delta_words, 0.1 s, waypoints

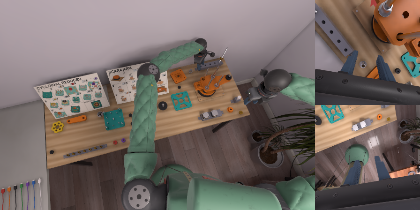R 449 808 321, 0 100 -1, 99 0 13, 35. L 328 1174 760, 22 96 -15, -55 0 -84, 46. Base. Camera 1329, 0 94 35, 100 0 0

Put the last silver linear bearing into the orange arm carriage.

R left 1 L left 20 down 22 away 12 tipaway 3 ccw 7 tipleft 6 B500500500
